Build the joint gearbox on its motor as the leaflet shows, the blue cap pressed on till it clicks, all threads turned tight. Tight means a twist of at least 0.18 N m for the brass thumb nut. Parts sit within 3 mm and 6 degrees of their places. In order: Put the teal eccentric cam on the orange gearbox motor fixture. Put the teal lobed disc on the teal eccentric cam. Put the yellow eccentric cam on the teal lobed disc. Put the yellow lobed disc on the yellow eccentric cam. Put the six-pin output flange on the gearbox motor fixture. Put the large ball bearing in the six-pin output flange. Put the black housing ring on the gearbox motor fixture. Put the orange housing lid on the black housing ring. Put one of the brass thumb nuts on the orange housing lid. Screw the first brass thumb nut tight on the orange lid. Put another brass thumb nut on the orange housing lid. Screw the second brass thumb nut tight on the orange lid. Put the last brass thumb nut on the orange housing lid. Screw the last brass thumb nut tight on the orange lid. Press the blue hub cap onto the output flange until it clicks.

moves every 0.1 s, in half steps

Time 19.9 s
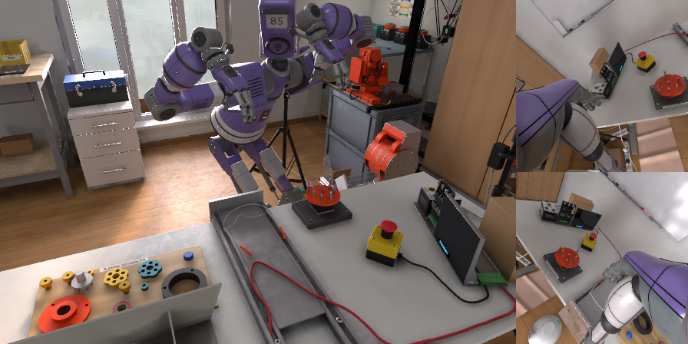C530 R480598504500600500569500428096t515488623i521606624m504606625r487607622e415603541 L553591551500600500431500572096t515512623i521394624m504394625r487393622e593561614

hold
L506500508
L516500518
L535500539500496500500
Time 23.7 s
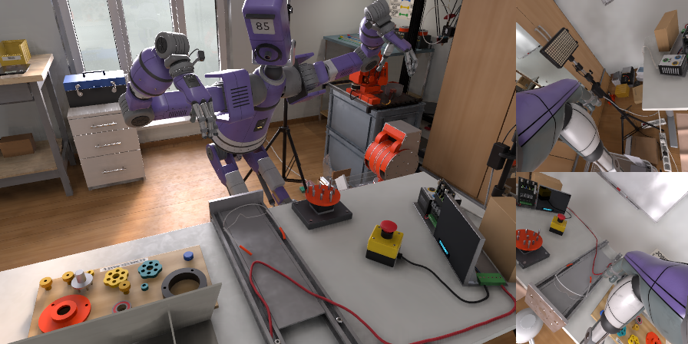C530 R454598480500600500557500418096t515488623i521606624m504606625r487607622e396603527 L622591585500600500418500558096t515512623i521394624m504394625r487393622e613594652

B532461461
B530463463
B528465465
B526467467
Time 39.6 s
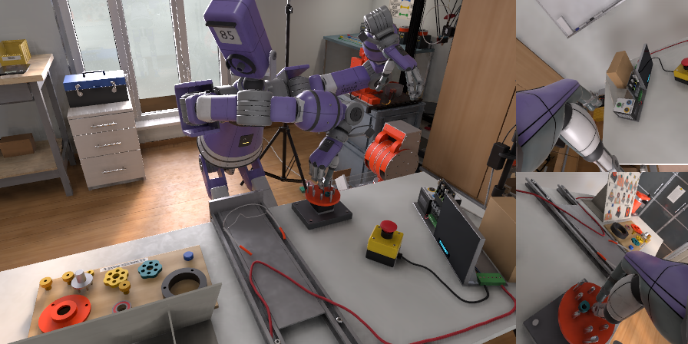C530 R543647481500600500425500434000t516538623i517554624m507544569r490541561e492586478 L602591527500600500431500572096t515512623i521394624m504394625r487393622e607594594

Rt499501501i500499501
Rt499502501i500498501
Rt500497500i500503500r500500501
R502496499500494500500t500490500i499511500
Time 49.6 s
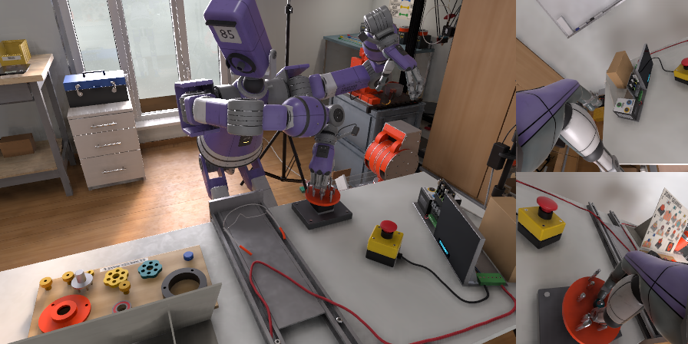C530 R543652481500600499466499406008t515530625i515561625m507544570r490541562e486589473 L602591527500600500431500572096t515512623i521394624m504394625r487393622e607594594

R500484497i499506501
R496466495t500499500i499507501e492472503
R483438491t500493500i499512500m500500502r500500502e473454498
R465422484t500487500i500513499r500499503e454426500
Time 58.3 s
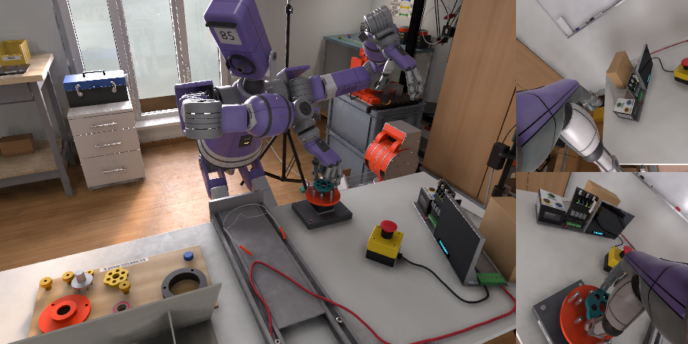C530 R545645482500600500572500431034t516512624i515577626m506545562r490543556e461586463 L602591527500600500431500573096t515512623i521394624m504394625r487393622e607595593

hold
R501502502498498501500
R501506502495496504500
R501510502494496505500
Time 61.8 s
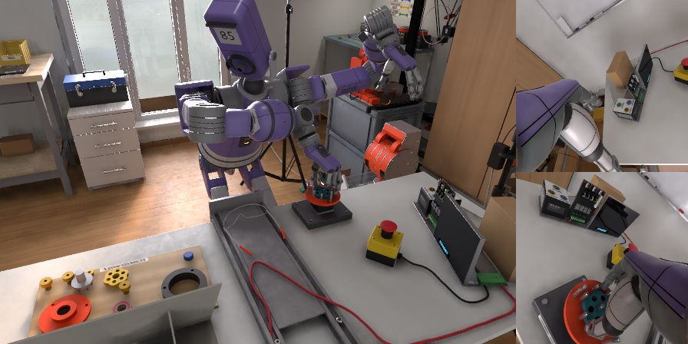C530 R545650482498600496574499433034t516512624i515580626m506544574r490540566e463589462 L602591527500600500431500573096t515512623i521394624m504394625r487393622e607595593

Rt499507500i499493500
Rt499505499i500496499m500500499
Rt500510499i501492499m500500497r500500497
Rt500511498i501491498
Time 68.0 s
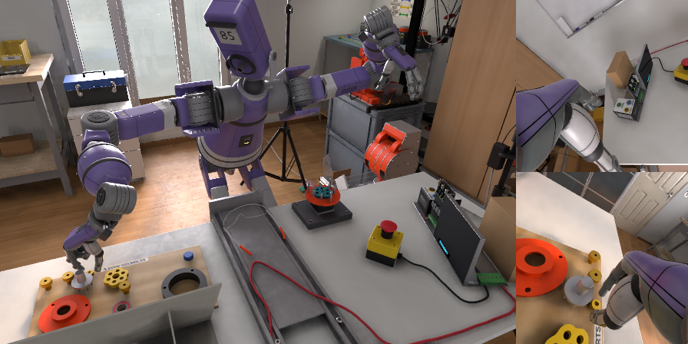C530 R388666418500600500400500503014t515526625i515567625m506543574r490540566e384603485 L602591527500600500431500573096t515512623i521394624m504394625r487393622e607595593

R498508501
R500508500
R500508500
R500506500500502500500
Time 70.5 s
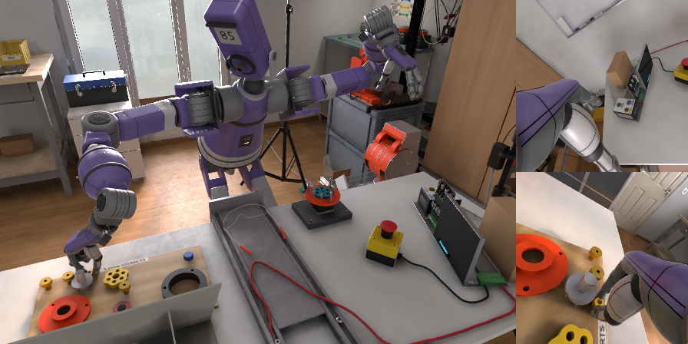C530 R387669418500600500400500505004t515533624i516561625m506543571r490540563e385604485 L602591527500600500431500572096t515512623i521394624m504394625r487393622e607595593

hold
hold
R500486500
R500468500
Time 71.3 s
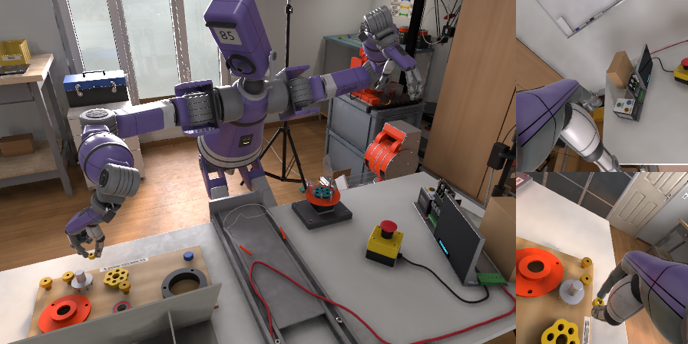C530 R394654419500600500400500500004t515533624i516561625m507543569r490540561e384602486 L602591527500600500431500573096t515512623i521394624m504394625r487393622e607595593

R615492527500474500500t502505499i500496499m500500499r500501499
R615504527501472502500e518488481
R591526523503478500500e523492477
R559548515e518500478
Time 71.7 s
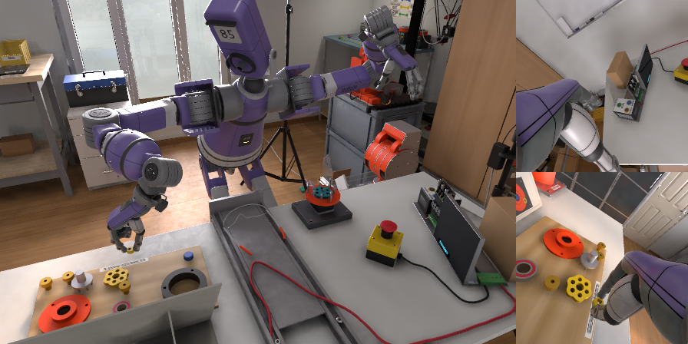C530 R415657424499600500401499484004t516533624i516561626m507544569r490541560e387600482 L602591527500600500431500573096t515512623i521394624m504394625r487393622e607594594

R529560508e512508483
R511556501
R500542500
R500524500
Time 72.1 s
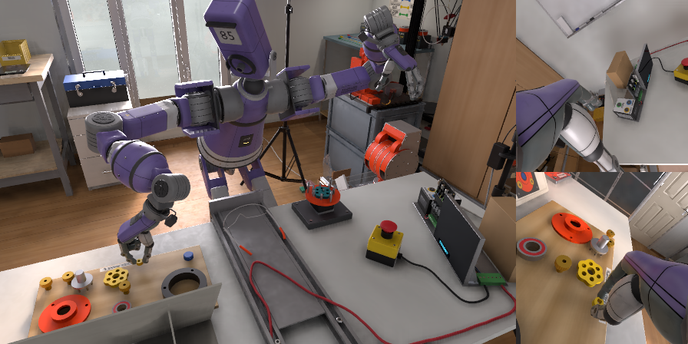C530 R417667425500600500401500484004t516533624i516561626m507544569r490541560e390602480 L602591527500600500431500573096t515512623i521394624m504394625r487393622e607595593

R500512500
R500504500
Rt499505499
hold
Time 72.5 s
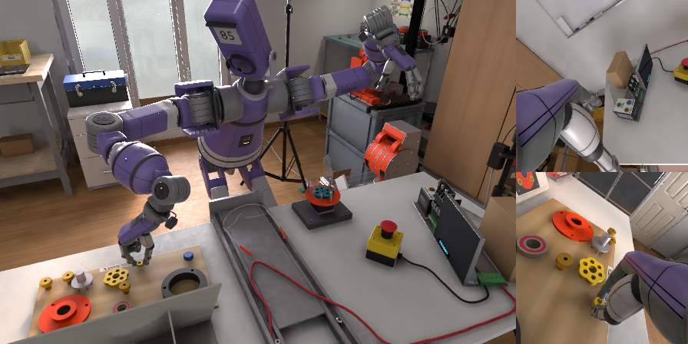C530 R417668425500600500401500484004t516533625i516561626m507544569r490541560e390602480 L602591527500600500431500573096t515512623i521394624m504394625r487393622e607595593

hold
R500502500
R500504500
R500506500
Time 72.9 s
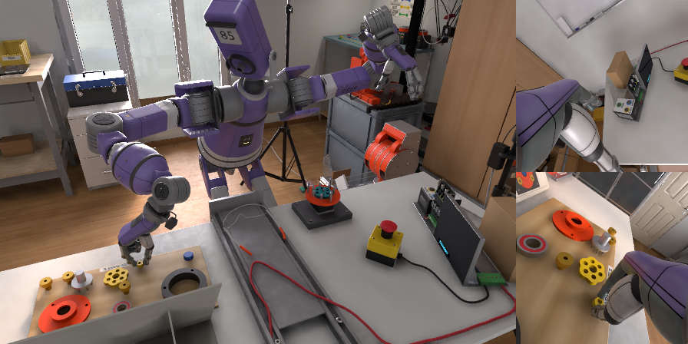C530 R417668425500600500401500484004t515534625i516561626m507544569r490541560e390603480 L602591527500600500431500573096t515512623i521394624m504394625r487393622e607595593

R500506500
hold
R500500500
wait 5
Rt501504499
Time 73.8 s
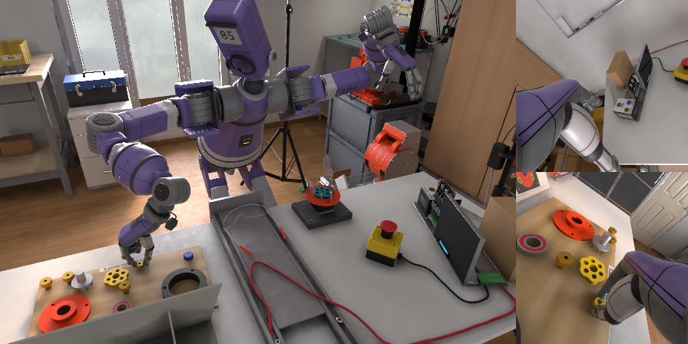C530 R417669425500600500401500484004t515534625i516561626m507544569r490541560e390603480 L602591527500600500431500573096t515512623i521394624m504394625r487393622e607595593

Rt500502500i500498500
Rt500499500i500501500
Rt500499500
Rt500498500i500502500
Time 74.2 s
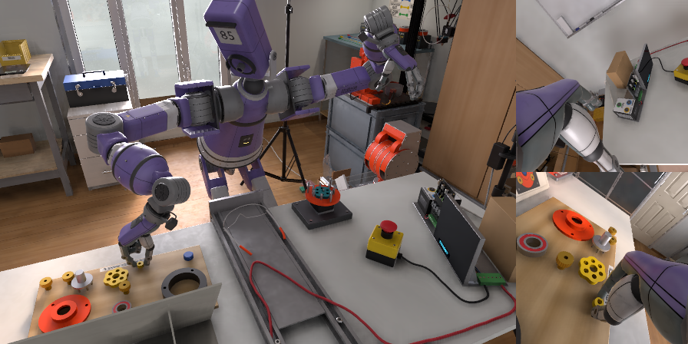C530 R417669425500600500401500484006t515532625i516562626m507544569r490541560e390603480 L602591527500600500431500573096t515512623i521394624m504394625r487393622e607595593

Rt500498500i500503500
Rt500495500i499505500
Ri499506500m500500502r500499503
Ri499504500r500499504
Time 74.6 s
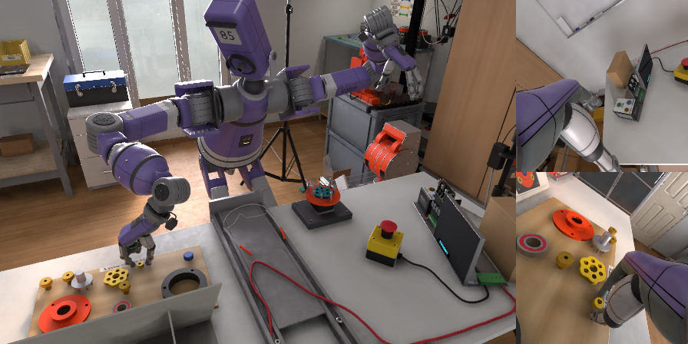C530 R417669425500600500401500484013t515528625i515567626m507543569r490541562e390603480 L602591527500600500431500573096t515512623i521394624m504394625r487393622e607595593

Ri500502500m500501503r500499504
Rm500500502r500500503
Rm500500502
Rm500500502
Ri500499500m500500502
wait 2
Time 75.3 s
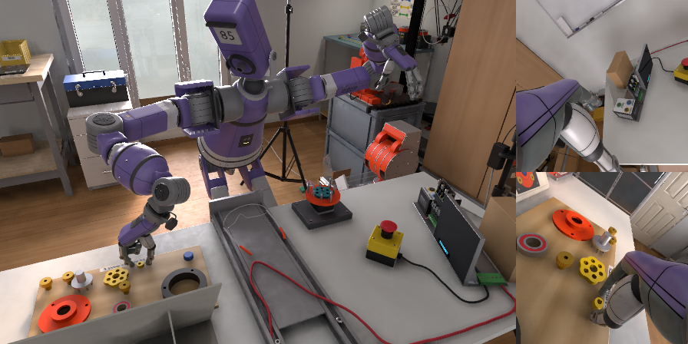C530 R417669425500600500401500484014t515527625i515568626m507543574r490540566e390603480 L602591527500600500431500573096t515512623i521394624m504394625r487393622e607595593

R500488500
R500476500
R500472500498490501500i500499500
R498476501498474501500
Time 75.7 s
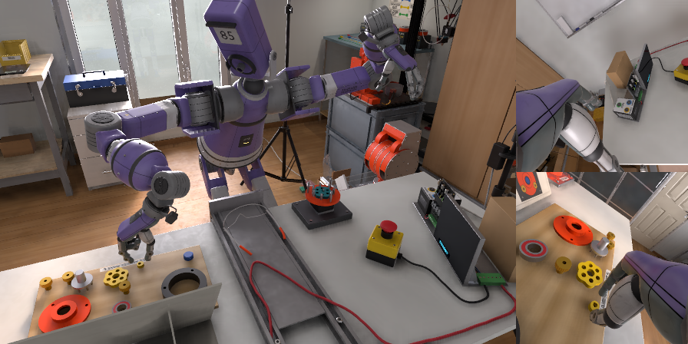C530 R417664425500600500402499479013t515527625i515567626m507543574r490540566e389602481 L602591527500600500431500573096t515512623i521394624m504394625r487393622e607595593

R498486501500446500500
R498494501502418499500
R498498501500402500500
R500498503499400498500
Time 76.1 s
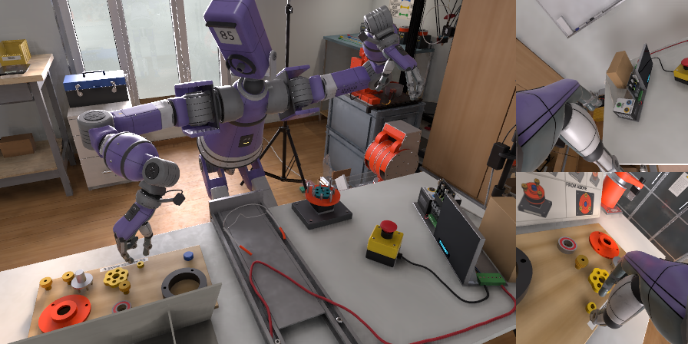C530 R417663425500600500430500429013t515527625i515567626m507543574r490540566e380605491 L602591527500600500431500573096t515512623i521394624m504394625r487393622e607595593

R500498503499398498500
R497500502499396498500
R497500502499398498500e469526577
R497500502499396498500
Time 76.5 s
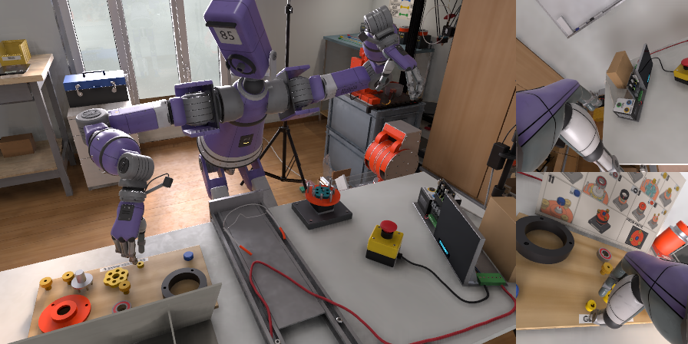C530 R417663426500600501496501400013t515527625i515567626m507543574r490540566e371610508 L602591527500600500431500573096t515512623i521394624m504394625r487393622e607595594

R500500500499400498500
R497502500499406498500e495506516
R497502500499420498500
R497504500499440498500
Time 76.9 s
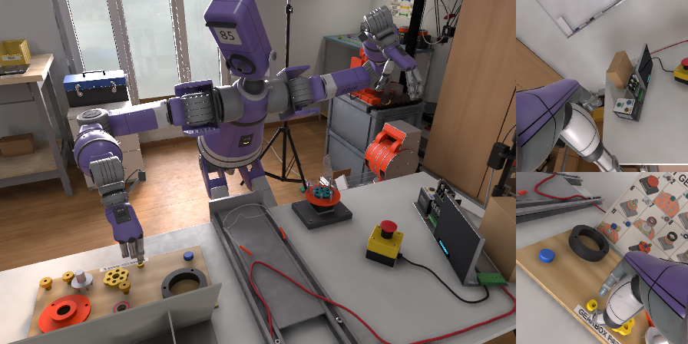C530 R416663426499600500555500416013t515527625i515567626m507543574r490540566e369611512 L602591527500600500431500573096t515512623i521394624m504394625r487393622e607595593

R498504501499464498500
hold
hold
hold
R500504497500496500500
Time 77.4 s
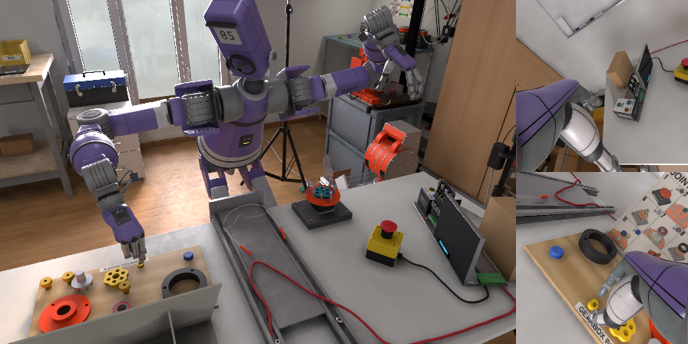C530 R416664426500600499563499423013t515527625i515567626m507543574r490540566e370611511 L602591527500600500431500573096t515512623i521394624m504394625r487393622e607595593

R504508495500492500500
R505510494500490500500
R505508494501490502500
R504508495501490502500
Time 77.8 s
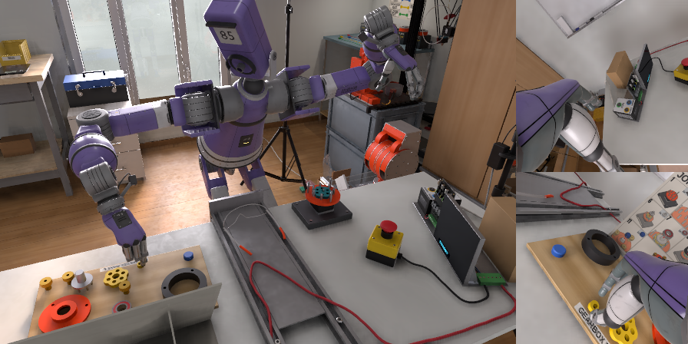C530 R417665425500600500568500427013t515527625i515567626m507543574r490540566e370610509 L602591527500600500431500573096t515512623i521394624m504394625r487393622e607595593

R503510498
R502510499
R500508500
R498506501
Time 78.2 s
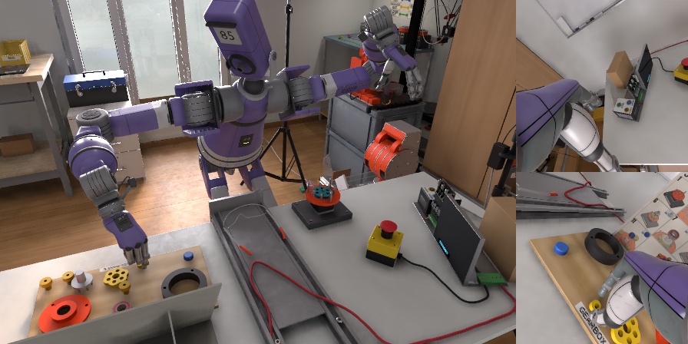C530 R417667425499600500570500429013t515527625i515567626m507543574r490540566e371610508 L602591527500600500431500573096t515512623i521394624m504394625r487393622e607595593

R500506500
R500508500
R500508500
R500508500
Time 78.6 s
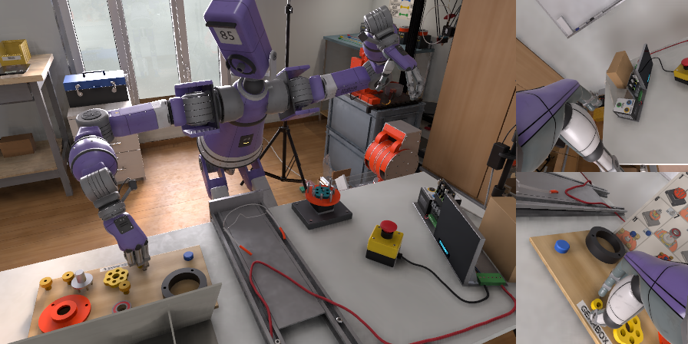C530 R417669425500600500570500429013t515527625i515567626m507543574r490540566e371610508 L602591527500600500431500573096t515512623i521394624m504394625r487393622e607595593

hold
R500500500
hold
Rt500500499
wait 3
Rt500502501i500496500
Rt500504501i500494500
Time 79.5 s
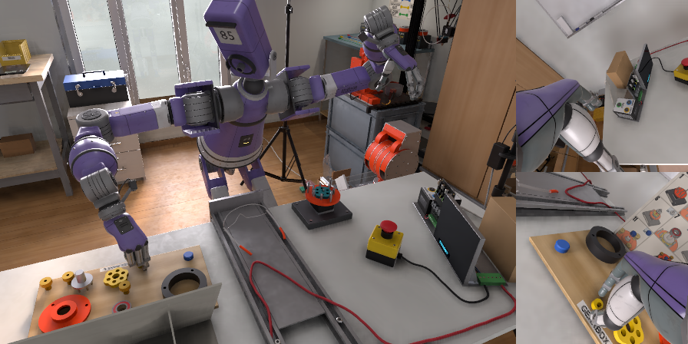C530 R417669425500600500570500429013t515527624i515566626m507543574r490540566e371610508 L602591527500600500431500573096t515512623i521394624m504394625r487393622e607595593

Rt500504500
Rt500506500i501493500
Rt500506500i501493500
Ri501493500
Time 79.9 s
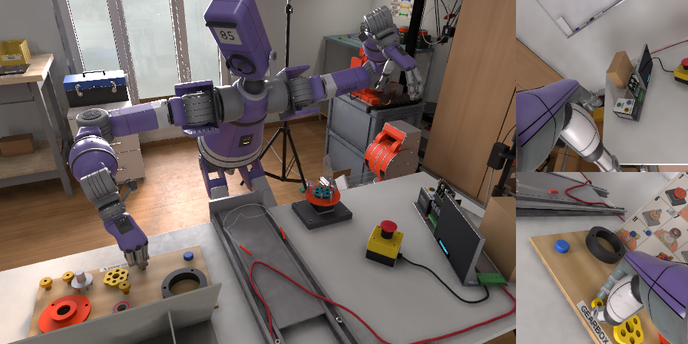C530 R417668425500600500570500429005t515532625i516561627m507544574r490540566e371610508 L602591527500600500431500573096t515512623i521394624m504394625r487393622e607595593

Rt500503499i501494498
Rt500505498i501494497m500500498r500500498
Rm500500497r500500497
Rt501505498m500500497
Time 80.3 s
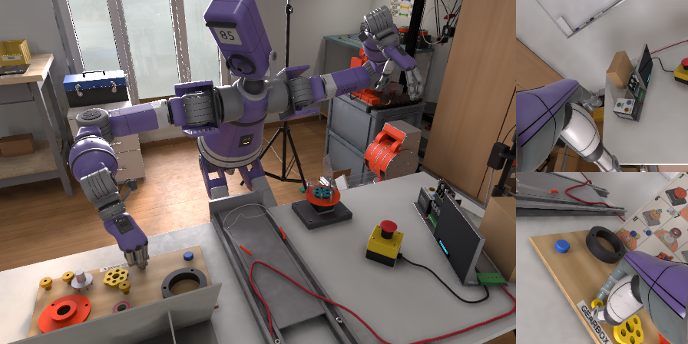C530 R417669425500600500570500429005t515532625i516559626m507544572r490540564e371610508 L602591527500600500431500573096t515512623i521394624m504394625r487393622e607595593

Rm500500497r500500497
hold
hold
R500482500
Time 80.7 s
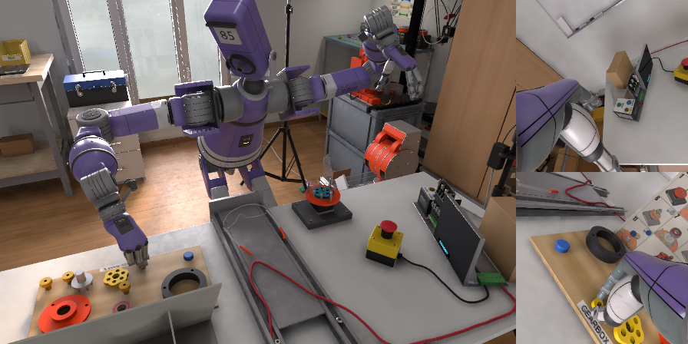C530 R417669425500600500570500429005t515531624i516559625m507544569r490540561e371610508 L602591527500600500431500573096t515512623i521394624m504394625r487393622e607595593

R501460502
R504424502
R512396506
R530378512
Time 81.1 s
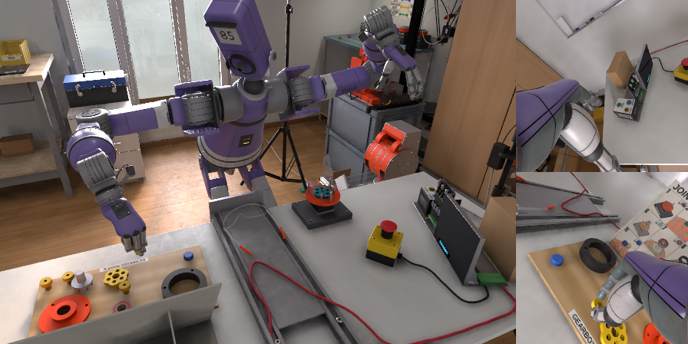C530 R418655425500600500570500429005t515531624i516559625m507544569r490540561e371609509 L602591527500600500431500573096t515512623i521394624m504394625r487393622e607595593

R551382524
R581416536502498499500
R607452546502496499500
R623480554
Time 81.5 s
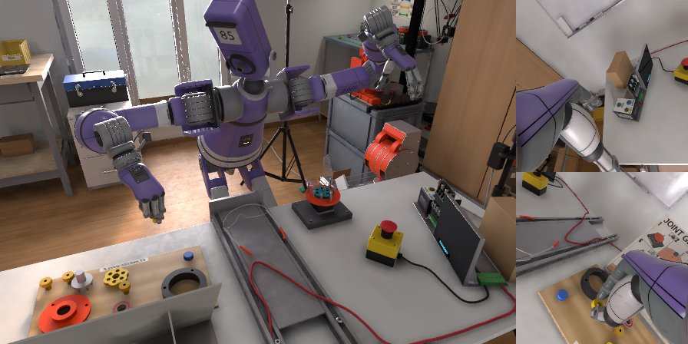C530 R434636432500600500571500429005t515531624i516559625m507544569r490540561e372607505 L602591527500600500431500572096t515512623i521394624m504394625r487393622e607595593

R625494557500496500500
R628500558500496500500
R627500556502496499500
R624500556502496499500e547464433 Le499500498
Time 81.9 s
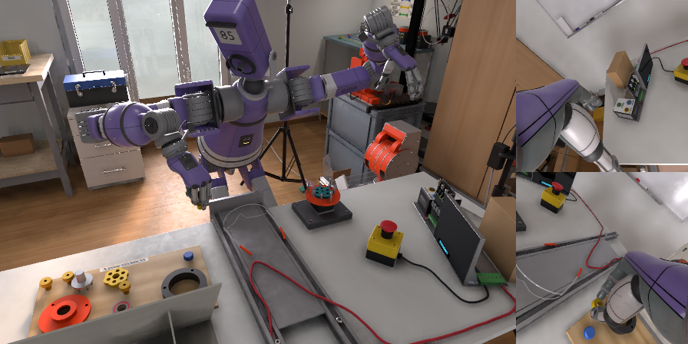C530 R460636444499600500572500431005t515531624i516559625m507544569r490540561e378603495 L602591527500600500431500572096t515512623i521394624m504394625r487393622e607595593

R628500558502494499500
R624498556499496498500
R628502558500496500500
R627502556500496500500e604450422
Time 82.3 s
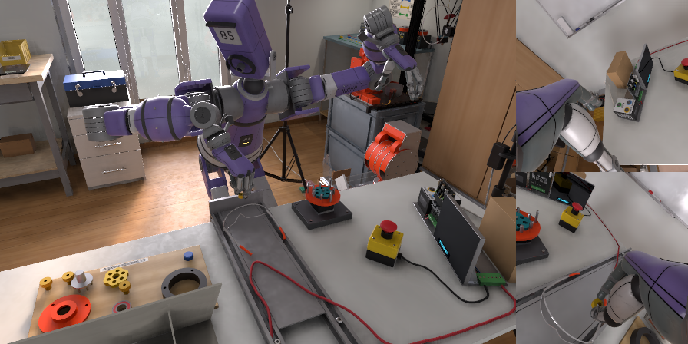C530 R486636455499600500575501434005t515531624i516559625m507544569r490540561e393594478 L602591527500600500431500572096t515512623i521394624m504394625r487393622e607595593

R627500556500496497500e621450431
R625498557500496497500t501505499i500496499m500500499r500501499e629458441
R625500557502496499500e639466451
R624500556500496500500e643466465
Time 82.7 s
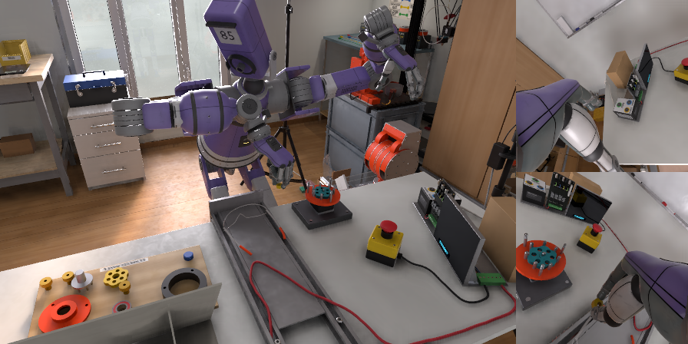C530 R512636467499600500577501436005t516531624i516559626m507544569r490541560e419585465 L602591527500600500431500572096t515512623i521394624m504394625r487393622e607595593

R627500556499496498500e648472479
R620504554e638482492
R606514549500498497500e622494501
R581530536
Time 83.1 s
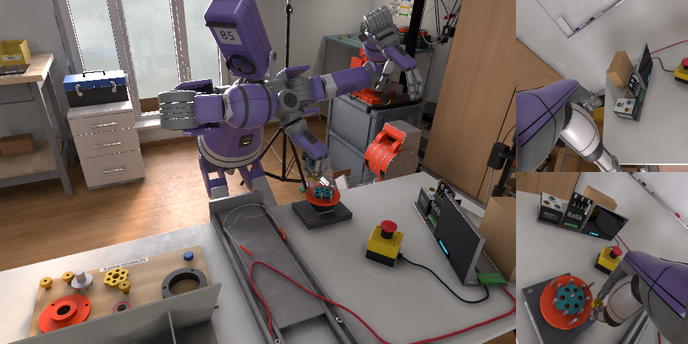C530 R537637478499600500578501437005t516532624i516559626m507544569r490541560e449580463 L602591527500600500431500572096t515512623i521394624m504394625r487393622e607595593

R550542522
R522540508
R507530502
R500514500
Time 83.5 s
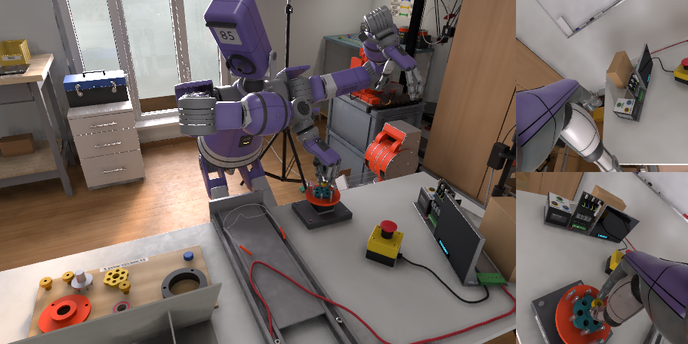C530 R544644481500600500578500437005t516532624i516559626m507544569r490541560e457584462 L602591527500600500431500573096t515512623i521394624m504394625r487393622e607595593

R498506501500498500500
hold
hold
hold
R500504500500498500500
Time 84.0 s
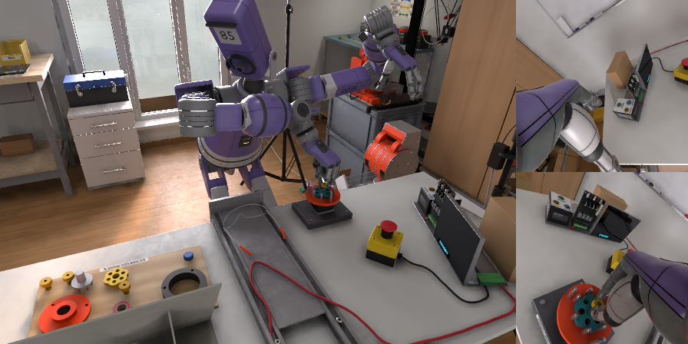C530 R544645481500600500578500438005t516532624i516559626m507544569r490541560e457585462 L602591527500600500431500573096t515512623i521394624m504394625r487393622e607595593

R500510500500496500500
R499512498
R499510498
R500508500
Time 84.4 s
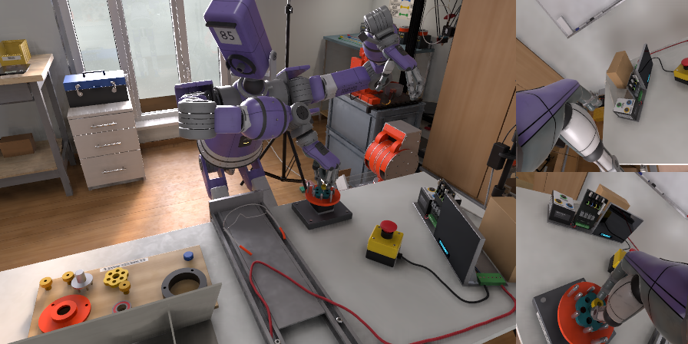C530 R544647481500600500580500439005t516532624i516559626m507544569r490541560e457586462 L602591527500600500431500573096t515512623i521394624m504394625r487393622e607595593

R500508500
R500508500
R500508500
R500508500
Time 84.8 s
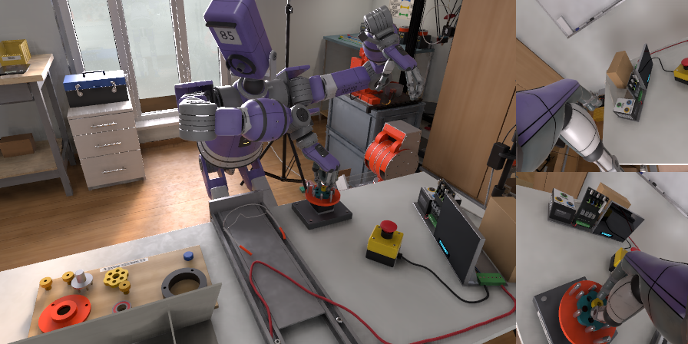C530 R544649481500600500579500439005t516532624i516559626m507544569r490541560e457587462 L602591527500600500431500573096t515512623i521394624m504394625r487393622e607595593

R500508500
R500506500
hold
R500500500
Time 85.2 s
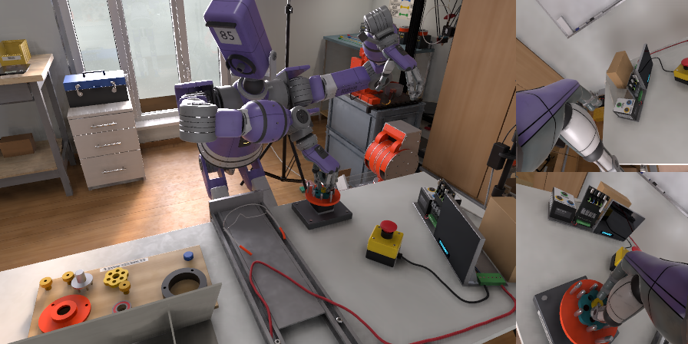C530 R544650481500600500579500439005t516532624i516559626m507544569r490541560e457588461 L602591527500600500431500573096t515512623i521394624m504394625r487393622e607595593

hold
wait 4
Rt500503499i501497499
Rt500501500i500499500
Rt500499500i500501500
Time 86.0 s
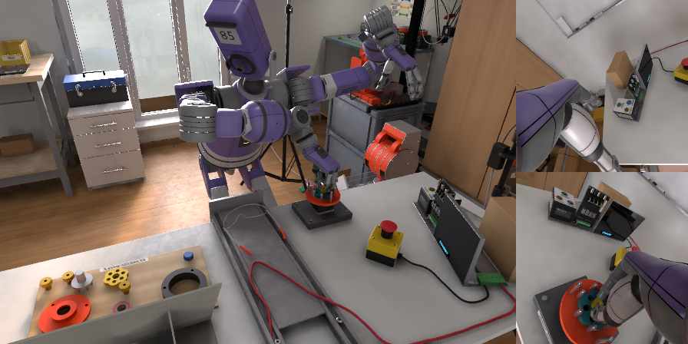C530 R544650481500600500579500439006t516531625i516559626m507544568r490541560e457588461 L602591527500600500431500573096t515512623i521394624m504394625r487393622e607595593

Rt500499500i499502500
Rt500498500i499503500
Rt500497500i499503500
Rt500497500i499504500
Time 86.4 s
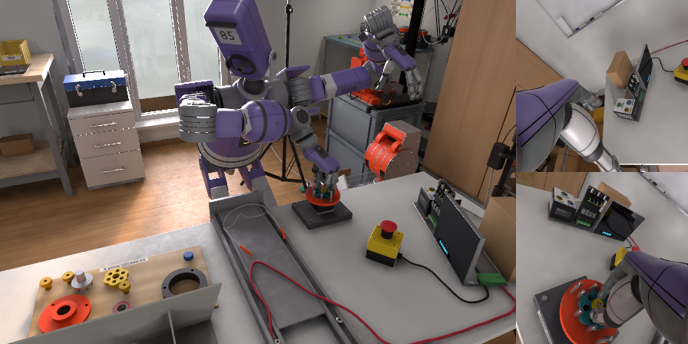C530 R544650481500600500579500439010t515528625i515562626m507544568r490541560e457588461 L602591527500600500431500573096t515512623i521394624m504394625r487393622e607595593

Rt500499500
Ri499503500
hold
R500496500i500502500
R500480500
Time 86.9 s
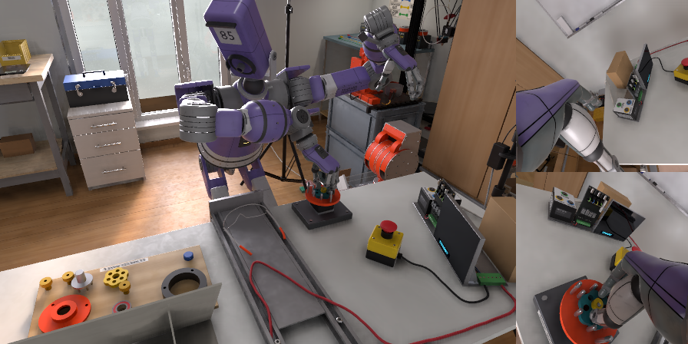C530 R544649481500600500580500439012t515528625i515565626m507544568r490541560e457588461 L602591527500600500431500573096t515512623i521394624m504394625r487393622e607595593

R492458496t500497500i500504500m500500502r500500501
R471438485t500492500i500509500r500499503
R442436471500504500500t500487500i500513500r500499504
R409456457500512500500t500484500i500516500m499500502r500499504e397480501
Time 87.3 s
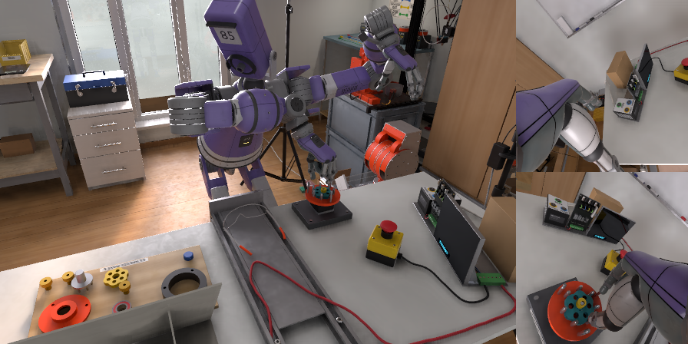C530 R538638478500600500579500438023t515521625i515574626m507544570r490540563e449583462 L602591527500600500431500573096t515512623i521394624m504394625r487393622e607595593

R386482444500520500500t500487500i500512500m499500504r500500503e378494506
R377496439500526500500e370508512
R375500440501530502500e375516521
R375500440501534502500e379520530
